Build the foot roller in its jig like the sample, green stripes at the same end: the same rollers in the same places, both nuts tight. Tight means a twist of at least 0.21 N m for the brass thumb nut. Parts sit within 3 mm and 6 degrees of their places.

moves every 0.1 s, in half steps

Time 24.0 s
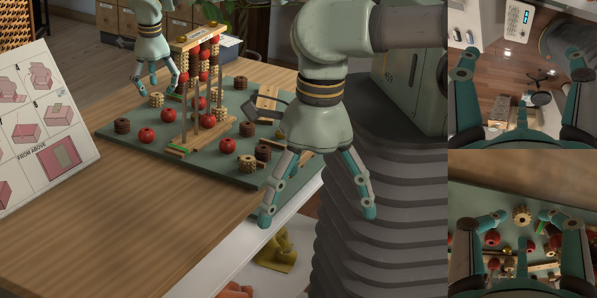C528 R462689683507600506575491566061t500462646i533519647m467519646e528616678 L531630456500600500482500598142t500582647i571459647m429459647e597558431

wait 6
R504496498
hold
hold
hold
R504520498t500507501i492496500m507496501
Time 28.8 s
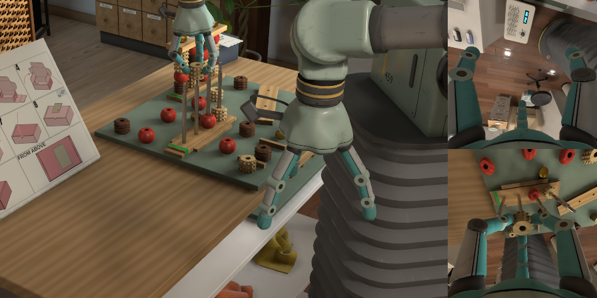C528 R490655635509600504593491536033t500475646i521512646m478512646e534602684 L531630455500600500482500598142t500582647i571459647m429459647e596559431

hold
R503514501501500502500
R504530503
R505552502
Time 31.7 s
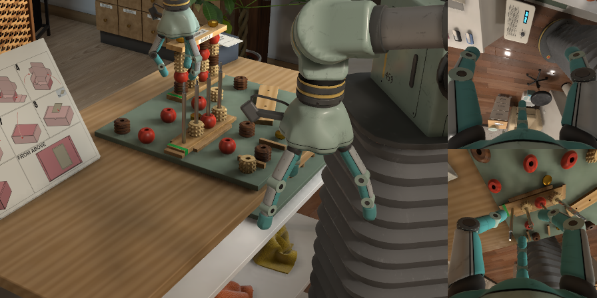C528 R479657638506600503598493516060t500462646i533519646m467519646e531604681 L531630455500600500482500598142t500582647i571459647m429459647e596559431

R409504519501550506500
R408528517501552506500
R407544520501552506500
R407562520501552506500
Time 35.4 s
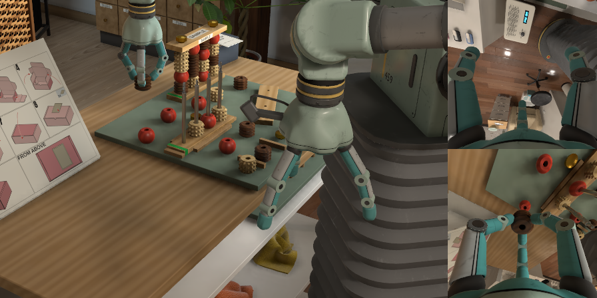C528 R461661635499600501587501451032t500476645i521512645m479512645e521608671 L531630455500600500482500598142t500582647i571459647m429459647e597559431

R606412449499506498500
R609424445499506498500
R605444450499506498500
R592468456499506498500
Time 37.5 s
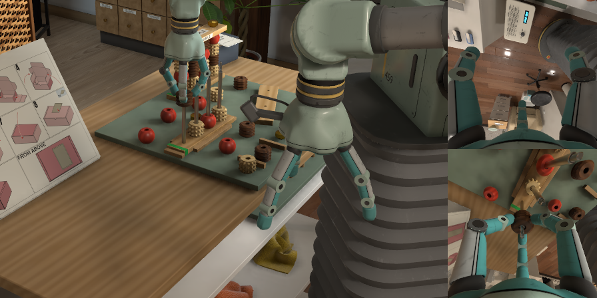C528 R483670625500600500585500447033t500476645i521512645m479512645e529614679 L531630455500600500482500598142t500582647i571459647m429459647e596559431

R503588501
R503564501
R503536501
hold
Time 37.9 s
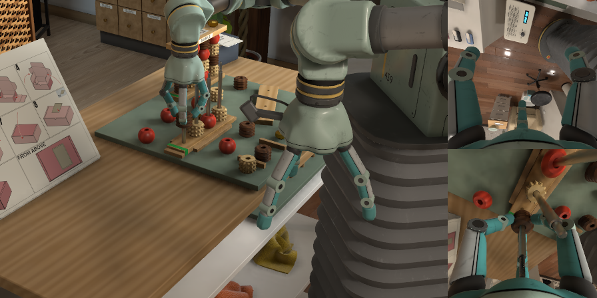C528 R483682625500600500585500447033t500476645i521512645m479512645e529620679 L531630455500600500482500598142t500582647i571459647m429459647e596559431

hold
hold
hold
R502496499t500514494i482490492m519490491
Rt500505499i494496498m507496498
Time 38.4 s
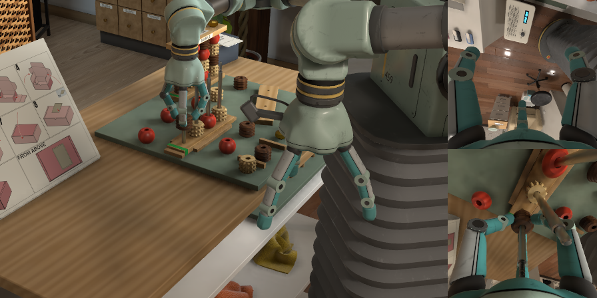C528 R483682625500600500585500447033t500476645i521512645m479512645e529620679 L531630455500600500482500598142t500582647i571459647m429459647e596559431

R502492499t500499500i501500500m499500500
R502488499t500498500i501501500m498501500
R502472499t500497499i502502499m497501499
R502452499t500496500i503502500m497502500
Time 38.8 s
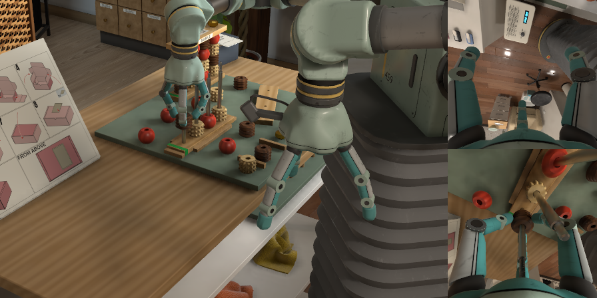C528 R483681625500600500585500447038t500473646i523514646m476514646e529619679 L531630455500600500482500598142t500582647i571459647m429459647e596559431

R502420499t500490500i509505500m491505500
R503394501t500491501i509505501m492505501
R503376501m493504501
R503372501499500498500t500497501
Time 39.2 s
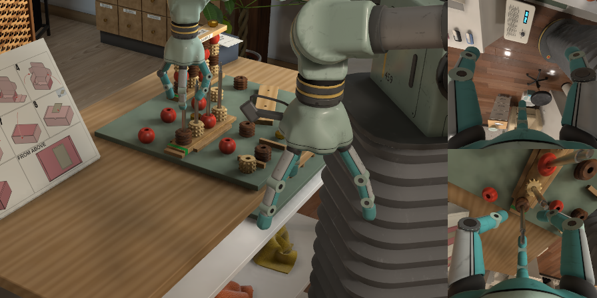C528 R483670625500600500585500447056t500464646i531518646m469518646e528613679 L531630455500600500482500598142t500582647i571459647m429459647e596559431

R504390500
R504416498
R504448498
hold
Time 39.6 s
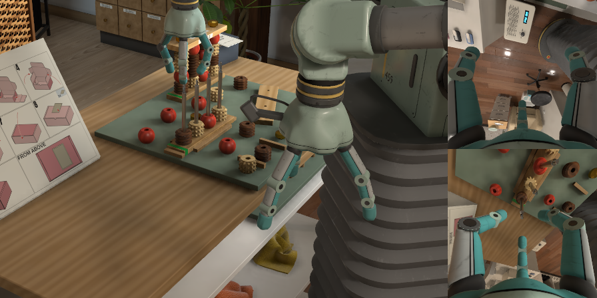C528 R483653624500600500585500447060t500462647i533519646m467519647e528606678 L531630455500600500482500598142t500582647i571459647m429459647e596559431

hold
hold
hold
B499501500
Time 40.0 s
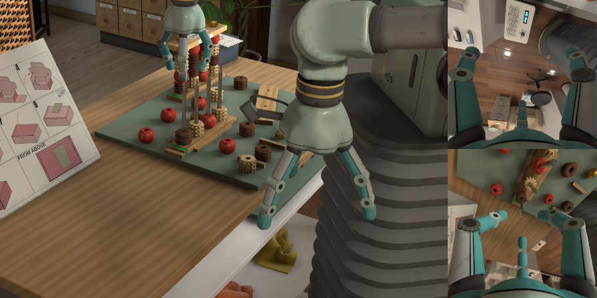C528 R483652624501600500585499447060t500462647i533519646m467519647e528605678 L531630455500600500482500598142t500582647i571459647m429459647e596559431

B494508500
B485520500
R507494496 B477531500
B472537500
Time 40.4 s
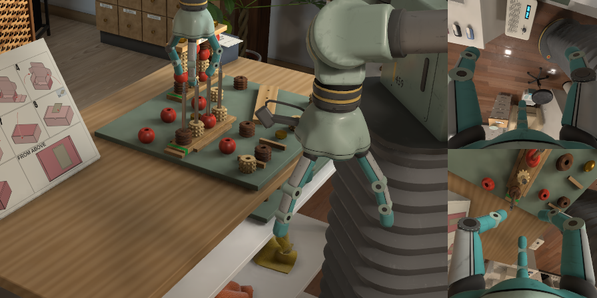C528 R491653618501600499585499447060t500462647i533519646m467519647e534605672 L538629449501600499482501598142t500582647i571459647m429459647e604559425

B473535501
B480526500
B491512500
hold
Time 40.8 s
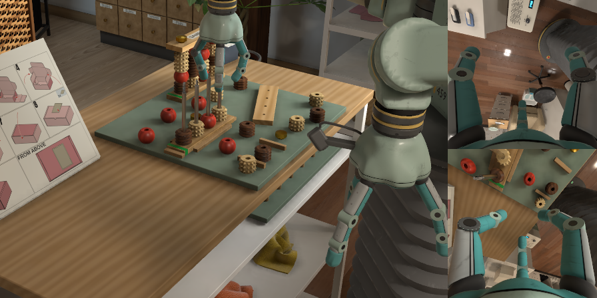C528 R502650607500600501585501447060t500462647i533519646m467519647e544605662 L550630438499600501482499598142t500582647i571459647m429459647e613558415

hold
hold
hold
hold
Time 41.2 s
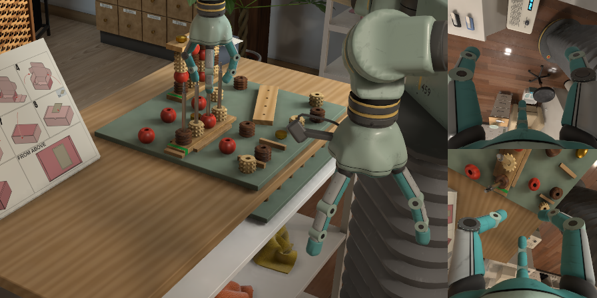C528 R498653611501600499585499447060t500462647i533519646m467519647e544605663 L546630442501600500482501598142t500582647i571459647m429459647e612559416

hold
hold
hold
hold
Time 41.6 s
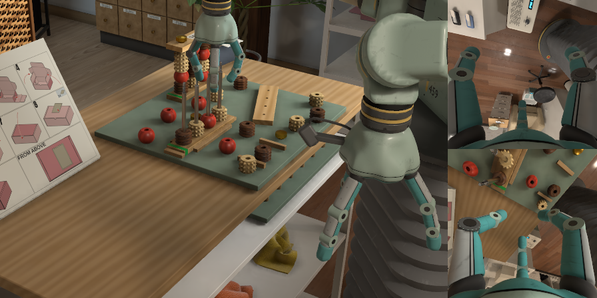C528 R500652609500600500585500447060t500462647i533519646m467519647e544605663 L548630440500600500482500598142t500582647i571459647m429459647e613559416

hold
hold
hold
hold
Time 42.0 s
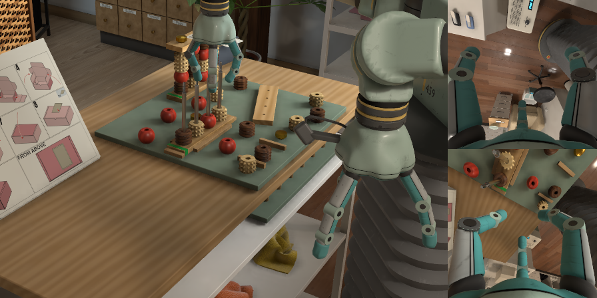C528 R499652610501600500585499447060t500462647i533519646m467519647e544605663 L547630441500600500482500598142t500582647i571459647m429459647e613559416

R507484519500506500500
R511476544500512500500
R517472583500522500500
R526476615500530500500
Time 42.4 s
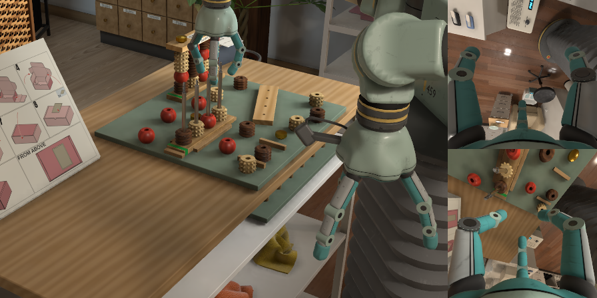C528 R501649617501600500581499441060t500462647i533519646m467519647e547604666 L547630440500600500482500598142t500582647i571459647m429459647e613559416

R531484639500536500500
R534494648500538500500
R536502652500538500500
R536508652500540500500
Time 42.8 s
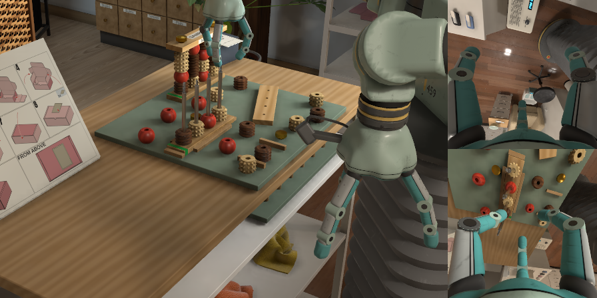C528 R505648639500600499567499426060t500462647i533519646m467519647e561604676 L548630441500600500482500598142t500582647i571459647m429459647e613559416

R535514650503540501500
R535518650503540501500
R535524650502538499500
R535528650500538500500
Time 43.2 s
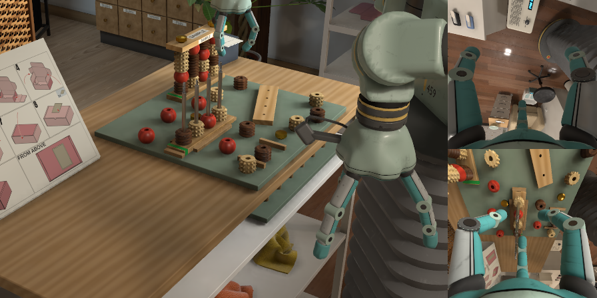C528 R510652663500600500550499414060t500462647i533519646m467519647e575606683 L547630441500600500482500598142t500582647i571459647m429459647e613559416

R534534648500538500500
R535540646501540502500
R533546642503538501500
R532554640503538501500
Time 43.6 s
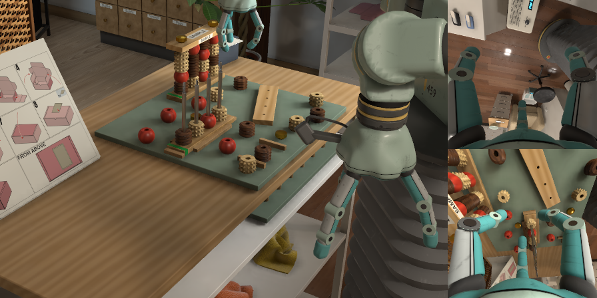C528 R514658686500600499531499405060t500462647i533519646m467519647e584608686 L548630441500600500482500598142t500582647i571459647m429459647e613559416

R532564636502536499500
R529574631503534501500
R528588618501532502500
R525602604501528502500
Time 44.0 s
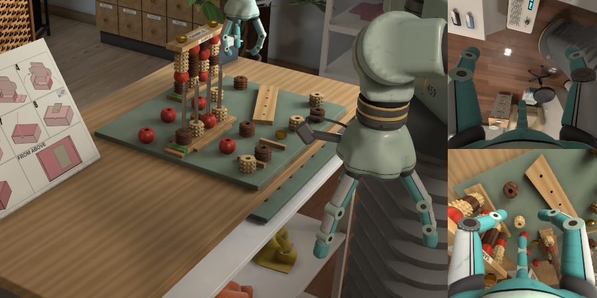C528 R518671706500600499514499401060t500462647i533519646m467519647e586609686 L547630441500600500482500598142t500582647i571459647m429459647e613559416

R520608580501522502500
R514604555503514501500
R509584531503508501500
R506560513
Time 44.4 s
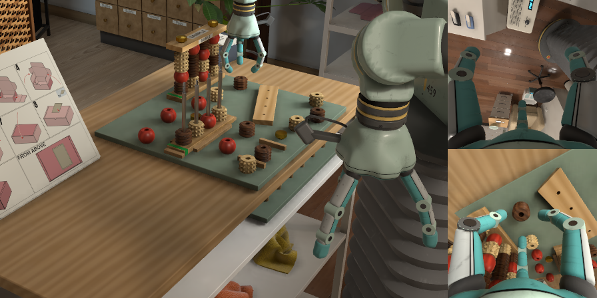C528 R520687715500600499506499400060t500462647i533519646m467519647e583611685 L547630441500600500482500598142t500582647i571459647m429459647e613559416

R504534504
hold
hold
hold
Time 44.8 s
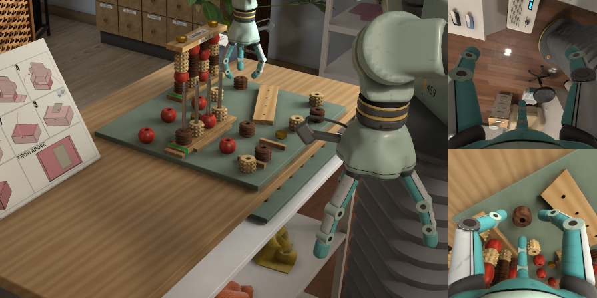C528 R520690715500600500506500400060t500462647i533519646m467519647e582612685 L548630441500600500482500598142t500582647i571459647m429459647e613559416

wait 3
R503496496
R502496495
hold
hold
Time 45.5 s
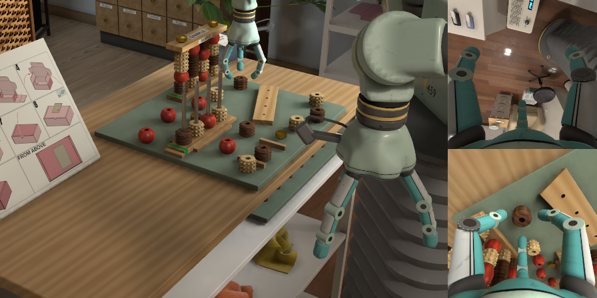C528 R520690715500600500506500400060t500462647i533519646m467519647e582612685 L547630441500600500482500598142t500582647i571459647m429459647e613559416

hold
R502516499t500505500i497498500m504498500
R500534500t500512500i490494500m511494500
R500538500t500512500
Rt500506500i491495500m506496500
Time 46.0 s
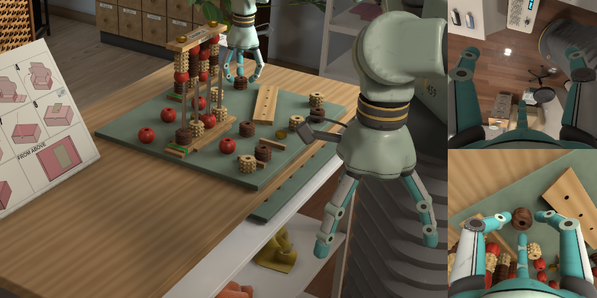C528 R520693715500600500506500400046t500470647i527516646m473516647e580613685 L548630441500600500482500598142t500582647i571459647m429459647e613559416

R502510499t500504500i496498500m505497500
Rt500502500i500499500m501499500
Rt500507497i494496497m508495496
Rt500511495i488493494m513492493
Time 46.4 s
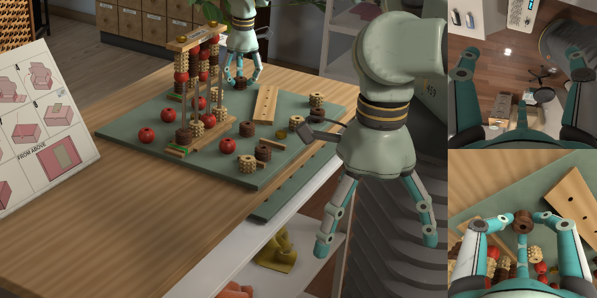C528 R520696715500600500506500400037t500474647i523513646m477513647e579614684 L547630441500600500482500598142t500582647i571459647m429459647e613559416

R503496496m513493494
R501488497m512493495
R502470495t500510496i487493494m513492494
R500448491t500511496i486492494m514491494
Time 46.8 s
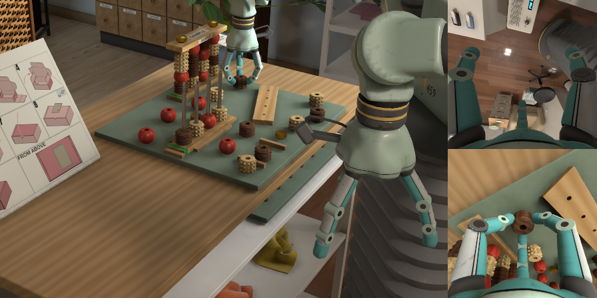C528 R520695715500600500506500400034t500476646i522513645m479513646e580613684 L547630441500600500482500598142t500582647i571459647m429459647e613559416

R496422473500502500500i485492494
R490402453t500512495m515491493
R483392430500504500500i485492493
R478392415500504500500
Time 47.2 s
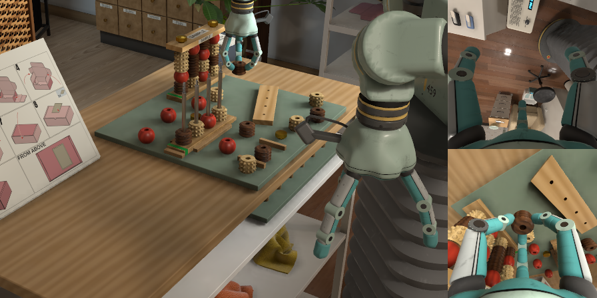C528 R518680708500600500504500400033t500476646i521513646m478512646e584611686 L548630441500600500482500598142t500582647i571459647m429459647e613559416

R474398403500504500500t500513495i484491492m517491492
R472404395500506500500t500514494i483490491m518490491
R472408391
R471412387500506500500i483490492
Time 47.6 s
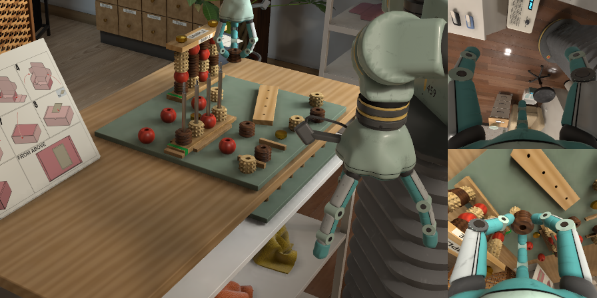C528 R513666692500600500502500400033t500476646i521513645m479512646e584609686 L547630441500600500482500598142t500582647i571459647m429459647e613559416

R471418385
R470422381499506498500e450486485 Le496498502
R469428379
R468434377500506500500
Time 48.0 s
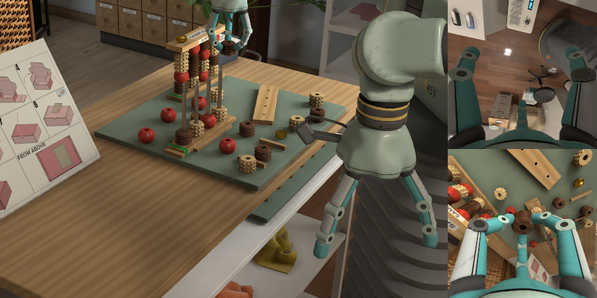C528 R509655676500600500499500400033t500476646i521513645m479512646e578607684 L547630441500600500482500598142t500582647i571459647m429459647e613558416

R471450387
R475468401500504500500
R483490430
R491504455
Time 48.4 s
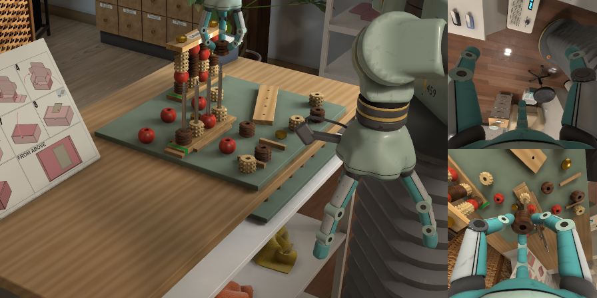C528 R504650659500600500497500400033t500476646i521513645m479512646e570605681 L547630440500600500482500598142t500582647i571459647m429459647e613558416

R498510479
hold
hold
hold
hold
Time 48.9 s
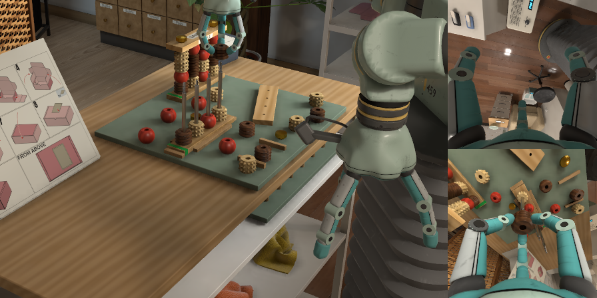C528 R504651658500600500497500400033t500476646i521513645m479512646e569606680 L548630441500600500482500598142t500582647i571459647m429459647e613558416

R502496499500502500500
R502500499
R502514499
R503532501
R503550501
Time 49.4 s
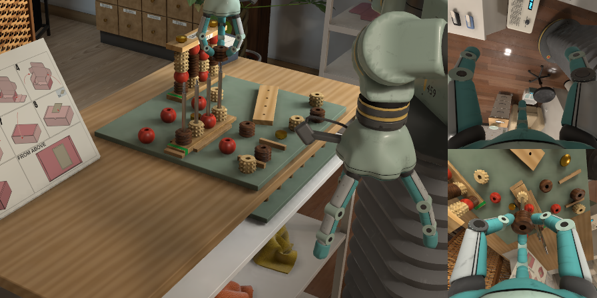C528 R504653657500600500496500400033t500476646i521513645m479512646e569606681 L547630440500600500482500598142t500582647i571459647m429459647e613558416

R503562501
R502582499
R502598499
R502610499
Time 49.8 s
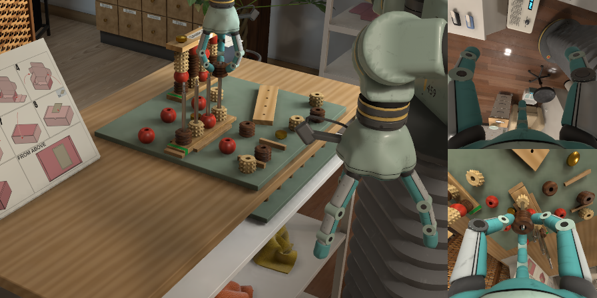C528 R504665658500600500496500400033t500476646i521512645m479512646e570609681 L548630441500600500482500598142t500582647i571459647m429459647e613558416

R502608499
R502590499
R502564499
R502536499
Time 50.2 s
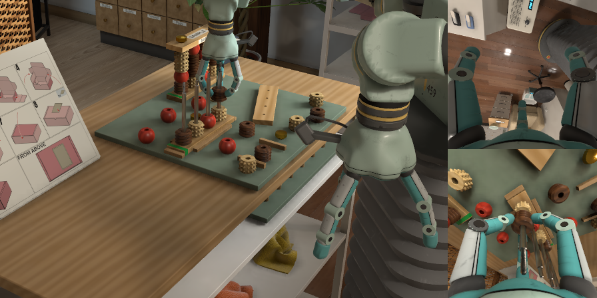C528 R504680658500600500496500400033t500476646i522512646m479513646e570613681 L547630441500600500482500598142t500582647i571459647m429459647e613558416

hold
hold
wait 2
Rt500511496i486493494m514493494
R502494499t500504499i495498499m505497499
